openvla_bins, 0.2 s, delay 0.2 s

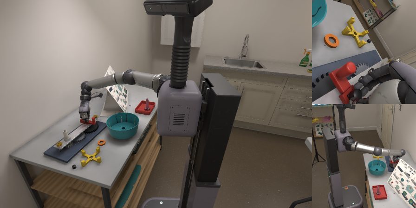R -426 94 1062, -3 88 47, -2 47 -88, 11, tips 13 27 104, 20 51 105, 5 51 105, -8 34 53. Base. Camera 688, 3 -88 -47

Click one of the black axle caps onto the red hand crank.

128 128 128 128 128 128 0 128 130 127 128 127 127 127 127 127 128 128 126 128 128 128
